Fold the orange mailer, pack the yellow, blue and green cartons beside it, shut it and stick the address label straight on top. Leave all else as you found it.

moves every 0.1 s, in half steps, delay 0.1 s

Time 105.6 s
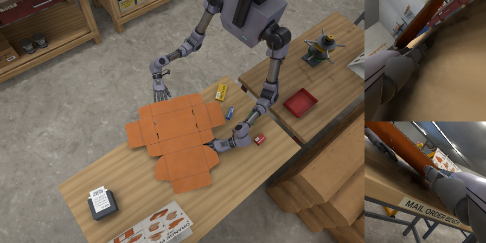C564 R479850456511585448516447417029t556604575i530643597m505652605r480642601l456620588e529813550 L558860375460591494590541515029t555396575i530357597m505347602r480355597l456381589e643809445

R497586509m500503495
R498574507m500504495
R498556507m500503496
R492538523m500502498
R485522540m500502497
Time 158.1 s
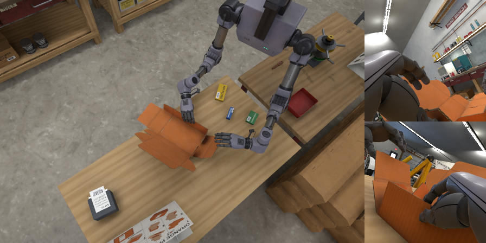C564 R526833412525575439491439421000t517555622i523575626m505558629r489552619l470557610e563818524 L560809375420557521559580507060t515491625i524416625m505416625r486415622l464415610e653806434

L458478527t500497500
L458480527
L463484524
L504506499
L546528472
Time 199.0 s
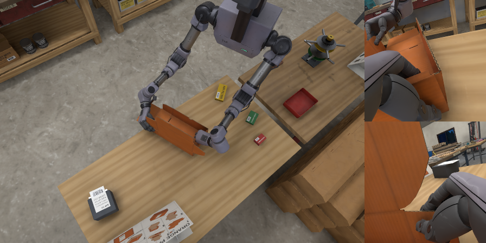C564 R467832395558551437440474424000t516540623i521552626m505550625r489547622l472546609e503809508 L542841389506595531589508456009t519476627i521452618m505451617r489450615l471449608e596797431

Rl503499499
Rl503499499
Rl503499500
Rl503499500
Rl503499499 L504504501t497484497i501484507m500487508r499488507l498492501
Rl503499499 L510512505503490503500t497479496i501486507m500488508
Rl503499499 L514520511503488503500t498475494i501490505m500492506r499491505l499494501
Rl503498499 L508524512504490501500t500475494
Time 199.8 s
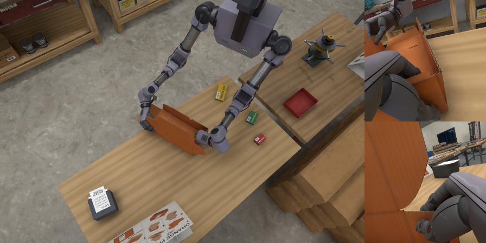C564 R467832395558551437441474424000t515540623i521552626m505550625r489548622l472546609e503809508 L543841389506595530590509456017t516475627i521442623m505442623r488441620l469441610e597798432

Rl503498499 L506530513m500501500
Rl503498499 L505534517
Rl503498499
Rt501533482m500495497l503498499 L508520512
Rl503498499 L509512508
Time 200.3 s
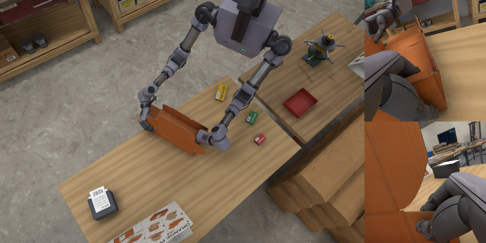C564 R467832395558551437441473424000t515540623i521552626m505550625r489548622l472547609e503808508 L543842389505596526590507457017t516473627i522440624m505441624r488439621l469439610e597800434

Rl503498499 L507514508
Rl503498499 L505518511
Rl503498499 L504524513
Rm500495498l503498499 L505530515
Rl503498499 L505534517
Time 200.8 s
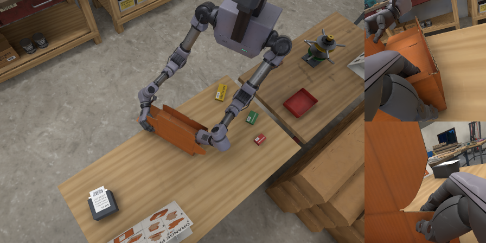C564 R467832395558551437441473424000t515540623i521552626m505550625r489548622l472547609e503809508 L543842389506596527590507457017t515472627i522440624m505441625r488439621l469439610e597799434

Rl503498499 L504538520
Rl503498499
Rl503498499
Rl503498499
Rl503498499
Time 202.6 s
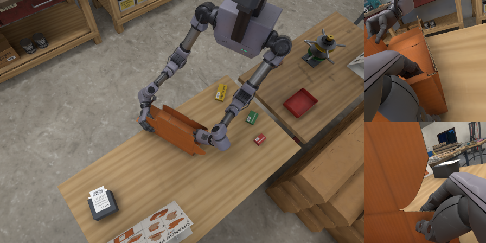C564 R467832395558551437441474424000t515540623i521552626m505550625r489548622l472546609e503809508 L542843390503596527591509459046t515484625i523423626m505423625r486422622l465422609e598801436

Rl504499499
Rl504499499
Rl504498499 Lt502488500i499512499m500511500r501512500l503512500
Rl504498499 Lt504478500i499514499m500515497r501515497l503515499
Rl504498499 Lt504477499i498518496m500517494r501517495l503515499
Rl504498499 Lt504476498i499517495m500516493r501516494l503515497
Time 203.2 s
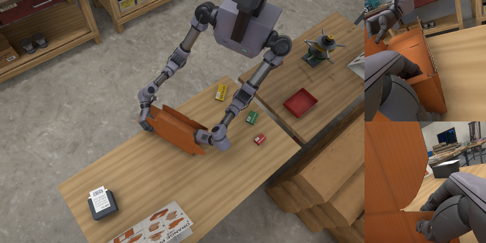C564 R467832395558551437441474424000t515540623i521552626m505550625r489548622l472546609e503809508 L542843390503596528591509459029t516478626i522434625m505434624r488434620l468433609e597800435

Rl504499499 Lt505469493i499517493m500515492r501516493l503514496
Rl504499499 Lt505465491i499516493m500514493r501515492l503514495
Rl504499499 Li499516492m500514491r501515492l503514495
Rl504498499 Li499515491m500514490r501514491l503514494
Rl504498499 Lt505464490i499515490m500514489r501514491l503513494
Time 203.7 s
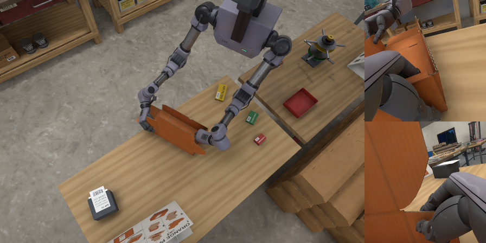C564 R467832395558551437441474424000t515540623i521552626m505550625r489548622l472546609e503809508 L542843390504596527590508458010t517476627i521451619m505450616r489448614l471447605e597800435

Rl504498499
Rl504499499 Lt503477494i500506497m500506498r501509496l502509495
Rl504499499 Lt505465488i499509495m500509497r501510496l502512492
Rl504499499 Lt506458484i499512493m500510497r501510496
Rl504498499 Lt505462487i499509494m500507498r501508497l502509495
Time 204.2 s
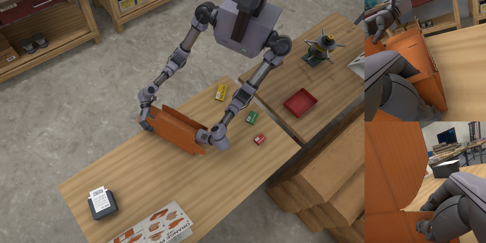C564 R467832395558551437441474424000t515540623i521552626m505550625r489548622l472546609e503809508 L542843390504596527590508457006t517477627i520457616m505456614r489455612l472453603e597800435

Rl504498499 L512520511512492498500t498479496i502481509m500484511r499485510l497485507
Rr500498499l504498499 L515512508t499474495i501483509m500485510r499486509
Rl504499499 L513514509510492499500t500471493i501487507r499489507l498489505
Rl504499499 L507522510m500496501
Rl504499499 L506528513i500501499
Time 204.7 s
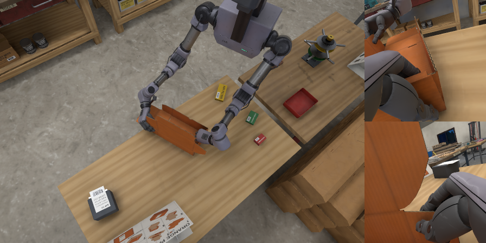C564 R467832395558551437441474424000t515540623i521552626m505550625r489548622l472546608e503809508 L543842390505596527590507458016t515473627i521442624m505442625r488443621l469440609e597800436

Rl504499499 L507532515
Rl504499499 L505534517t501475493
Rl504499499
Rl504499499
Rl504499499
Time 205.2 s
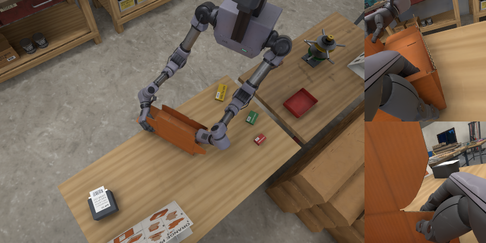C564 R467832395558551437441474424000t515540623i521552626m505550625r489548622l472546608e503808508 L543843390505597525590506458015t516473627i521443623m505442624r488443621l469441609e597801437

Rl504499499 L507532517
Rl504499499
Rl504499500 Lt500482495i500496501m500497501r500497500l499497501
Rl504500500 Lt499496498i501488502m500489502r499489501l498490501
Rl504499499 Lt499509498i502482502m500483501r499487500l497487501
Rl504498499 Lt498511498i502484501m500484501r499484500l497485500
Rl504498499 L511530516t498510498m500490500r499487500l498491499
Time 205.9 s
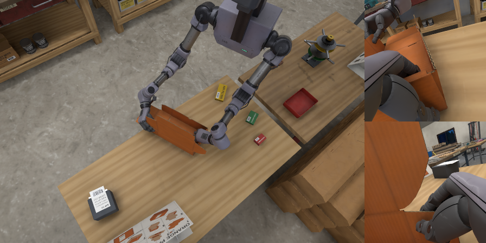C564 R466832395558551437440474424000t515540623i521552626m505550625r489548622l472546608e503809508 L542843390504597525591507458033t516478626i523429626m505429625r487432622l467430610e597801437

Rl504499499 Ll499494499
Rl504499499 Lt500501500r500497500
Rl504499499
Rl504499499
Rl504499499 L515528514515496495500
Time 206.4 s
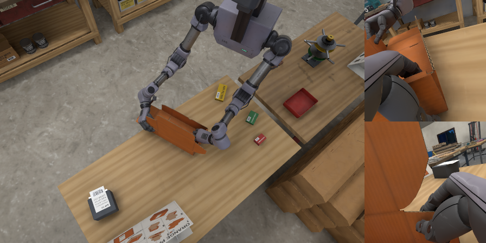C564 R466832395558551437441474424000t515540623i521552626m505550625r489548622l472546608e503809508 L541843391502597526591509459046t515484625i523423625m505423626r486422622l466422609e598802437

Rl504499499
Rl504499499
Rl504499499
Rl504499499
Rm500494497l504499499 L512528513
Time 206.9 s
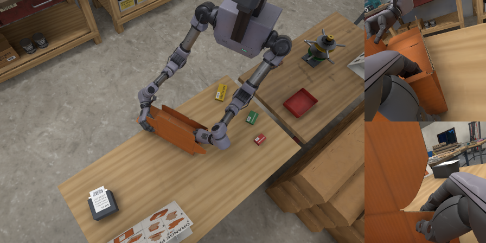C564 R467832395558551437441474424000t515540623i521552626m505550625r489548622l472547608e503809508 L542843391502596526591509460046t515484625i523423625m505423626r486422622l466422609e598802437

Rl504499500 L512526513
Rl504499500 L512520511
Rl504499499
Rl504498499
Rl504498499
Rl504499499
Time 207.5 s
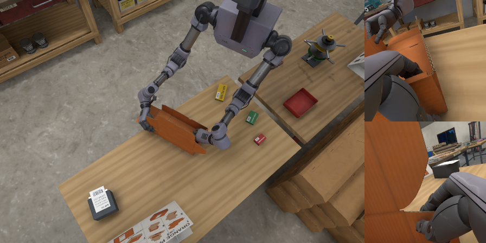C564 R467832395558551437441474424000t515540623i521552626m505550625r489548622l472546609e503809508 L542843391502596527591509460046t515484625i523423625m505423626r486422622l466422609e598801437

Rl504498499 Lt501495500i500504500m500504500r500504500l501504500
Rl504498499 Lt503480500i499508502m500510502r501510501l503512501
Rl504499499 Lt504476499i498518496m500517494r501517496l503515499
Rl504498499 Lt504476498i498518496m500517494r501517495l503515498
Rl504498499 Lt505470494i498518495m500517493r501516494l503515497
Rl504499499 Lt506465491i499516493m500514493r501515493l503514496
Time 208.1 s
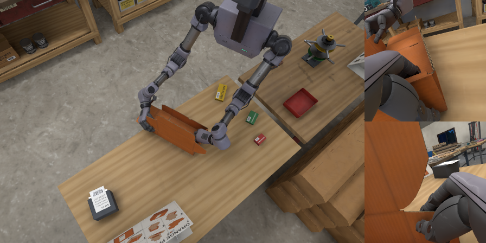C564 R467832395558551437441474424000t515540623i521552626m505550625r489548622l472546609e503809508 L542843391504596527591508459019t516475627i522442623m505441621r488440618l469439608e597801436

Rl504499499 L506522513i499516492m500513493r501514493l503514495
Rl504499499 Lt505466490m500511493r501513493l502511495
Rl504499499 Lt505464489i499511493m500511493r501512493l503513493
Rl504499499 Lt506463488i499514490m500512492r501513491l503513493
Rl504499499 Lt506461487i499514490m500512491r501513490l503513493
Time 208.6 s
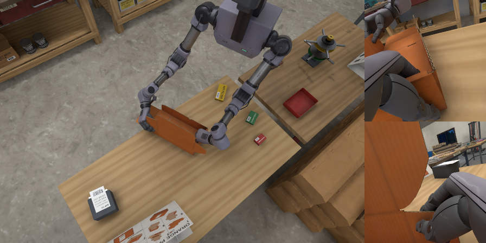C564 R467832395558551437441474424000t515540623i521552626m505550625r489548622l472546608e503809508 L542843391505596526590507458005t517474627i520455617m505453615r489452613l471451605e597801436

Rl504499499 Lt507458485i499514489m500513488r501513489l502513492
Rl504499500 Lt507456483i499514489
Rl504500500 Lt502472493i500502499m500502499r500502500l500502500
Rl504499499 L511516509512490498500t499476495i501482509m500485511r499485510l497488505
Rl505498499 L513508509512488498500t500472493i501485508m500486510
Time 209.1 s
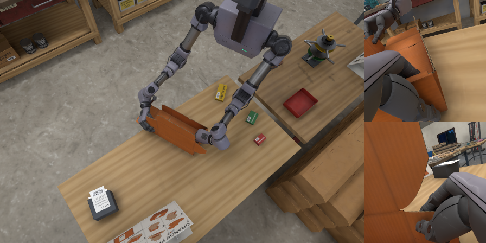C564 R467832395558551437441474424000t515540623i521552626m505550625r489548622l472546609e503809508 L542843391504596527591508458006t516476627i520456617m505454615r489453613l472452605e597801436

Rl505498499 L510514512t501470492i501489505m500490507r499489506l498492503
Rl505499499 L504522513511490501500r500498501l499497501
Rl505499499 L504528513t503472493i500501500
Rl505499499 L503532516r500500501
Rl505499499 L503532518r500500501
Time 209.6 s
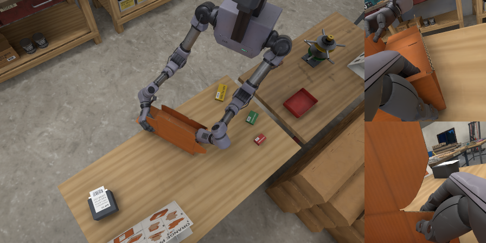C564 R466832395558551437440473424000t515540623i521552626m505550625r489548622l472546608e503808508 L542843391504597526591506460015t515473627i521443624m505443624r488441621l470442609e597802438

Rl505499499 Lr500501500
Rl505499499
Rl505499499
Rl505499499
Rl505500499 Lt501474493i500499500
Rl504500500 Lt500484496i501494501m500494501r500495501l499495501
Rl504500500 Lt500500497i501485501m500486501r499486501l497487501
Rl504500500 Lt500510497i502481501m500481501r498481500l496482500
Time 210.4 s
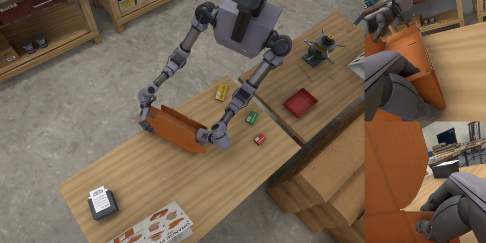C564 R466832395558551436440473424000t515540623i521552626m505550625r489548622l472546608e503808508 L542843391504597525592506460018t515473627i522440624m505440625r488440621l469439610e597802438

Rl505498499 Lt500511497r498483500
Rl505498499 L509530516t499510497r499487500l498492499
Rl505498499 Lt500505499
Rl505499499 Lt500501500r500499500
Rl505499499 Lt500499501r500502500
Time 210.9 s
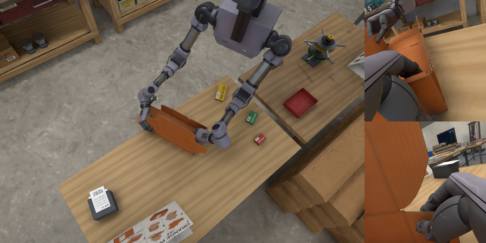C564 R466832395558551437441473424000t515540623i521552626m505550625r489548622l472546609e503809508 L541843392501597526592509462047t515485624i523423625m505423625r486420621l465422609e598803439

Rl505499499
Rl505499499
Rl505499499
Rl505499499
Rl505499499 L513528515
Rl505499499 L512524513
Rl505499499 L512520513
Rl505499499
Rl505499499 L510520512
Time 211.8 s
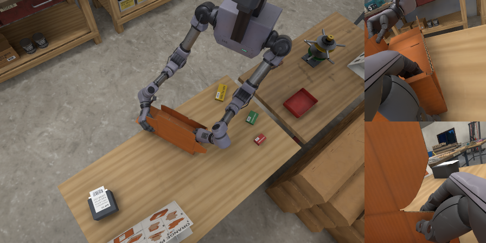C564 R466832395558551437441473424000t515540623i521552626m505550625r489548622l472546608e503809508 L541843392501596527592509463046t515484624i523423625m505423625r486422621l465422609e598803439

Rl505499499
Rl505499499
Rt500524489i498477488m500496498r500499500l503499500
Rt500507497i499493497m500499499l501500500
Rt500499500i500501500m500501500r500501500
Rl500501500
Rt499499500m500501500r500501500l500501500
Ri500500499m500501500r500502500
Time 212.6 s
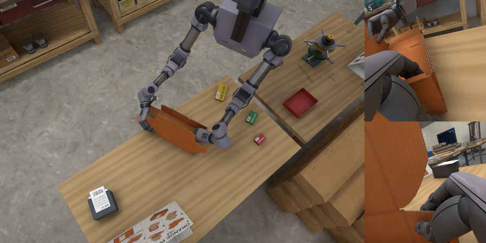C564 R466833395558551437441474424000t516538623i521555626m505552625r489549622l472547609e503809508 L541843392501596528592509463046t515484624i523423625m505423625r486422621l465422609e598802438

Rt499497500i500502500m500503500r500504500l499504500
Rt499493500i501508499m500509500r499508500l497513501
Rt499488501i501513499m500512500r499512500l497514501
Rt500488501i501512499m500513500r499515500l497515501
Rt500488501i501511500m500512500r499516500l497514500
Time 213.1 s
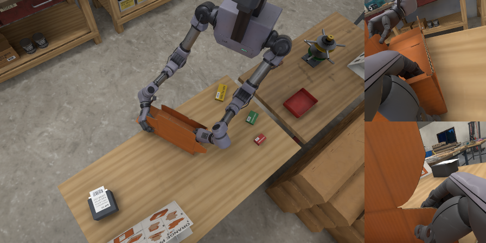C564 R466833396558551437441474424019t515529624i522564625m505562625r488559622l469560610e503809508 L541843392501596528592509463046t515484624i523423625m505423625r486422621l465422609e598802438

Rt500489500i501509500m500512500r499510500
Rt500489500i501510500m500512500r499512500l498511500
Rt500488500i501511500m500512500r499512500l498512500
Rt500490500i501510500m500510500r499512500l497512500
Rt500494500l498509499
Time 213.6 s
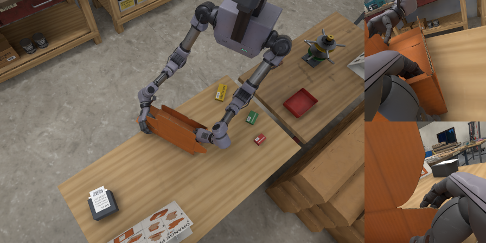C564 R466833395558551437441474424049t515514624i523578625m505578625r487577622l466576610e503809508 L541843392501596528592509463046t515484624i523423625m505423625r486422621l465422609e598802438

Rt500499500
hold
hold
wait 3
R506504505
R508504506
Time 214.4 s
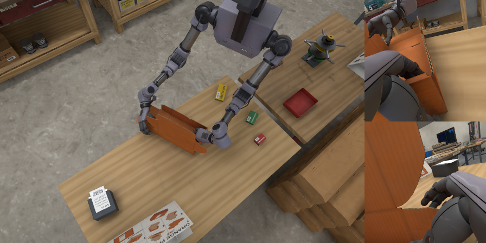C564 R466833395558551437441474424060t515509625i524584625m505584625r486584622l464585609e503809508 L541843392501596528592509463046t515484624i523423625m505423625r486422621l465422609e598802438

hold
hold
hold
R487490519
R472476533
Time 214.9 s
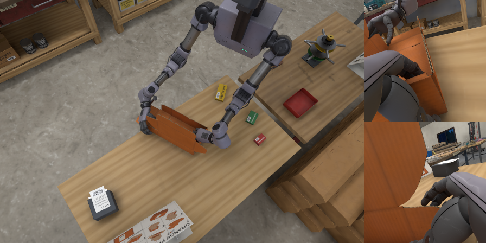C564 R467833396558551437441474424060t515509625i524584625m505584625r486584622l464585609e503809509 L541843392501596528592509463046t515484624i523423625m505423625r486422621l465422609e598802438

R466470541
R468472539500498500500
R467476537499494504500
R466480533501492510500
R468490524501486518500
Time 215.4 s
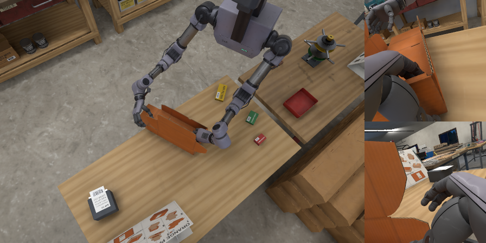C564 R456825407558554439444472422060t515509625i524584625m505584625r486584622l464585609e493805518 L541843392501596528592510463046t515484624i523423625m505423625r486422621l465422609e598802438

R477504513503482524500
R481512506504480528500
R483514505504480528500
R481514506502480529500
R481514506502478529500
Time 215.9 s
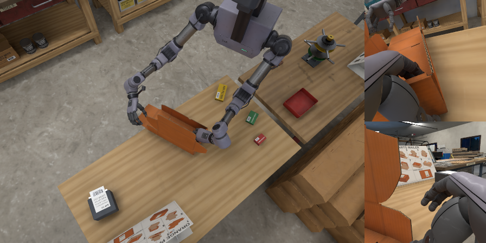C564 R450827408553568450466463414060t515509625i524584625m505584625r486584622l464585609e487801514 L541843392501596527592509463046t515484624i523423625m505423625r486422621l465422609e598802438

R482514503504480528500
R484514503504480528500
R485514505504480528500
R483514505504480528500
R483514505504480528500
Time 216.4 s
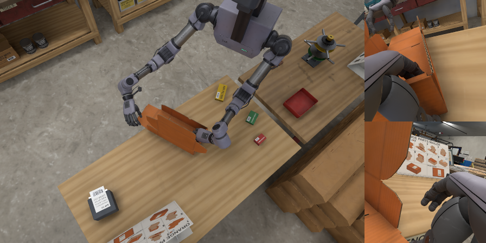C564 R444831409541582461494460409060t515509625i524584625m505584625r486584622l464585609e483795506 L541843392501596527592509463046t515484624i523423625m505423625r486422621l465422609e598802438

R485514505504480526500
R491510505503488518500
hold
hold
hold
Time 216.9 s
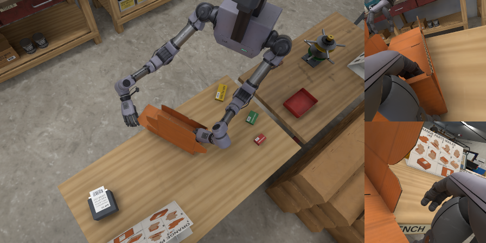C564 R441834410532589467510462408060t515509625i524584625m505584625r486584622l464585609e481790500 L541843392501596527592510463046t515484624i523423625m505423625r486422621l465422609e598803438

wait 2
R523512487
R541520471
R547520469500502500500
R538514480
R533514486
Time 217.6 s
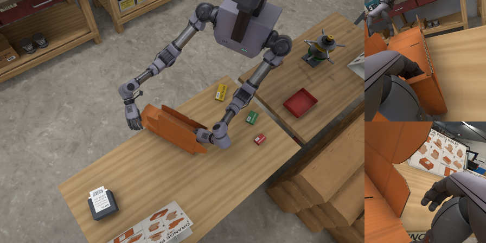C564 R447836405532589467510462408060t515509625i524584625m505584625r486584622l464585609e485793498 L542843392501596528592509463046t515484624i523423625m505423625r486422621l465422609e598802438

R534512488
R534510511
R532506536
R533502547
R535500542
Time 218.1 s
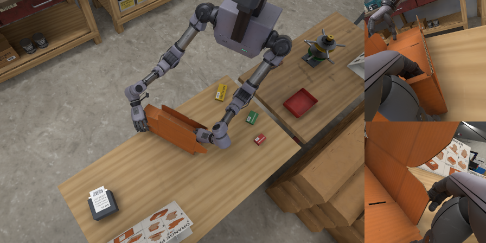C564 R456839407531589467509463408060t515509625i524584625m505585625r486584622l464585609e492802505 L541843392501596528592510463046t515484624i523423625m505423625r486422621l465422609e598802438

R541500534499496498500
R547502525499494498500
R551502516499494498500i500499501
R554502507500494500500
R554502498
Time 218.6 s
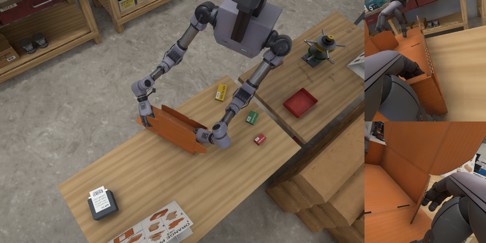C564 R468838413532589467512462408060t515509625i524584625m505585625r486584622l464585609e499808514 L541843392501596528592510463046t515484624i523423625m505423625r486422621l465422609e598803438

R553502490
R551502483499504502500
R547502475500510506500
R544502472498514509500i500501500
R538500468498518509500i500502500
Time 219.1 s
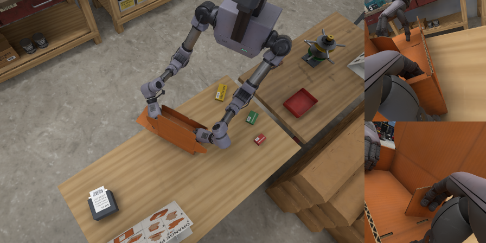C564 R481838408528590466510462408059t515509625i524583626m505584625r486584622l464585609e513813510 L541843392501596528592510463046t515484624i523423625m505423625r486422621l465422609e598802438

R534500473498518509500
R527500479498516509500
R517502489
R508502498501502502500
Rr500501500
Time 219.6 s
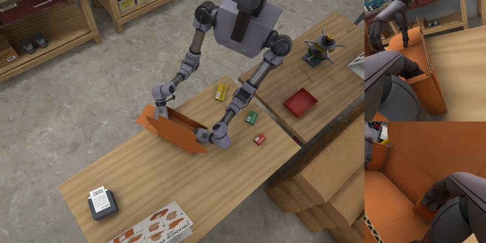C564 R487838402518591462500461408060t515509625i524585626m505584625r486583622l464585609e525815507 L542843392501596528592509463046t515484624i523423625m505423625r486422621l465422609e598802438

Rr500502500
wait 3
R499502504500498500500r500502499
R484504517501490496500r500503499
R468502533502482491500
R452494542503480489500
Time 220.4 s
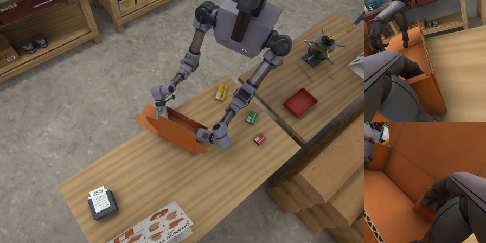C564 R485838404521590463504461408060t515509625i524585626m505584625r486585621l464585609e517814509 L542843392501596528592509463046t515484624i523423625m505423625r486422621l465422609e598802438

R446486543503484491500r500499501
R440482543502486491500
R444480544498488492500
R459478550488486489500r500499500
R481478554481482485500
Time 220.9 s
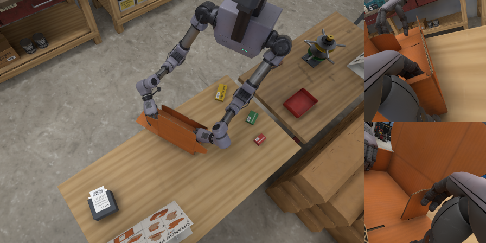C564 R470833415533588466515460410060t515509625i524585626m505584625r486585622l464585609e496807519 L541843392501596528592510463046t515484624i523423625m505423625r486422621l465422609e598803438

R495478554476480484500i500499500
R502478549473480485500 L509520510
R506482548472480483500
R509484550472482483500
R516486552472482483500
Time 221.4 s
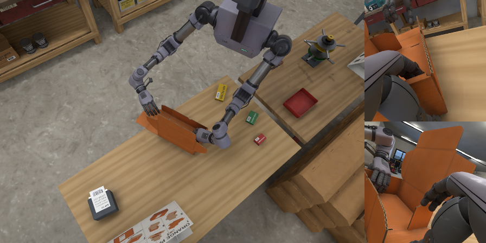C564 R470826428552572454523437426060t515509625i524584626m505585625r486585622l464585609e485801532 L541843392501596528592510463046t515484624i523423625m505423625r486422621l465422609e598803438

R524494553475482485500
R544510543484488490500
R561522528493494496500
R562520506
R551510489499498498500
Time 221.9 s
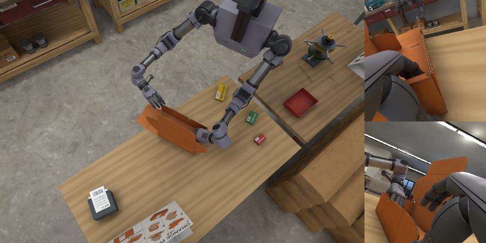C564 R481827438562560450524424440060t515509625i524584626m505585625r486585622l464585609e489802540 L542843392501596528592510463046t515484624i523423625m505423625r486422621l465422609e598802438

R528502489
hold
hold
hold
R492502481
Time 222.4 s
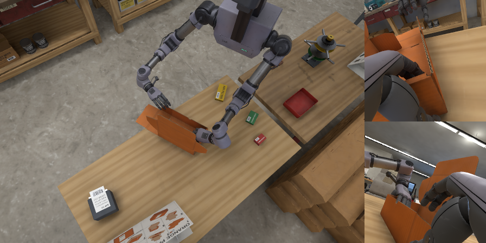C564 R485827436563559450524424440060t515509625i524584626m505585625r486585622l464585609e491804539 L541843392501596528592509463046t515484624i523423625m505423625r486422621l465422609e598802438

R482502460
R481500449
R485498450
R495498449
R507498448
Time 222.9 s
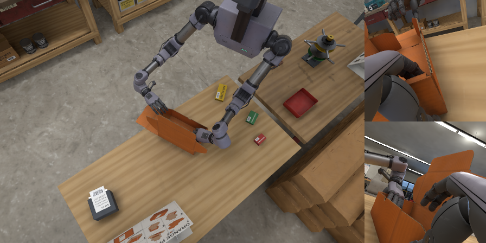C564 R481827424563559450524424440061t515508625i524584626m505585625r486585622l464585609e491804523 L542843392501596528592509463046t515484624i523423625m505423625r486422621l465422609e598803438

R517500451
R525500457
R534500459t500502500
R540502465
R547502475
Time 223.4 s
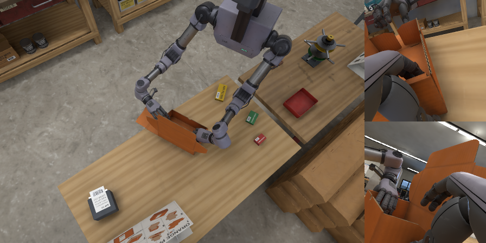C564 R487827411563559450524424440061t515508624i524584626m505585625r486585622l464585609e496806512 L542843392501596528592509463046t515484624i523423625m505423625r486422621l465422609e598803438

R552502484
R553502495t500503500
R549502504
R545504510
R535504512
